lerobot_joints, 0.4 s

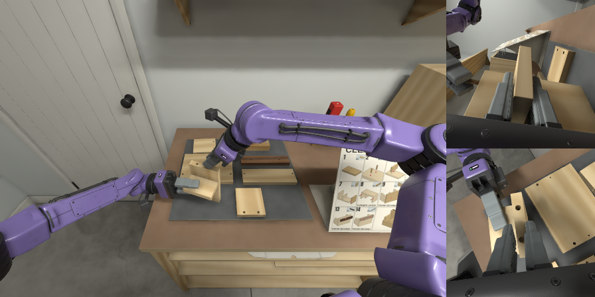R joints 115 54 77 119 -62 -65 -152, 493 -81 224, 34 47 -82, 82 -57 1, 16. L joints 83 32 70 79 32 -78 -5, 478 -26 131, -36 -93 1, 1 -1 -100, 22. Torso joints 744. Base. Head -15 43. Camera 130 -22 616, 70 -20 -68, -27 -96 0
{"right_j1.pos": 115.2, "right_j2.pos": 54.3, "right_j3.pos": 77.4, "right_j4.pos": 119.2, "right_j5.pos": -62.2, "right_j6.pos": -64.9, "right_j7.pos": -152.1, "right_grip.pos": 17, "left_j1.pos": 82.7, "left_j2.pos": 31.8, "left_j3.pos": 70.5, "left_j4.pos": 78.5, "left_j5.pos": 32.4, "left_j6.pos": -77.6, "left_j7.pos": -5.5, "left_grip.pos": 23, "t1.pos": 744.4, "forward.pos": 0.0, "left.pos": 0.0, "turn_left.pos": 0.0, "pan.pos": -15.5, "tilt.pos": 43.0}

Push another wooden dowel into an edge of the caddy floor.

{"right_j1.pos": 115.5, "right_j2.pos": 54.2, "right_j3.pos": 79.5, "right_j4.pos": 118.3, "right_j5.pos": -59.8, "right_j6.pos": -67.4, "right_j7.pos": -151.8, "right_grip.pos": 17, "left_j1.pos": 82.5, "left_j2.pos": 31.7, "left_j3.pos": 70.6, "left_j4.pos": 78.2, "left_j5.pos": 32.6, "left_j6.pos": -77.9, "left_j7.pos": -5.4, "left_grip.pos": 0, "t1.pos": 744.7, "forward.pos": 0.0, "left.pos": 0.0, "turn_left.pos": 0.0, "pan.pos": -15.5, "tilt.pos": 43.0}
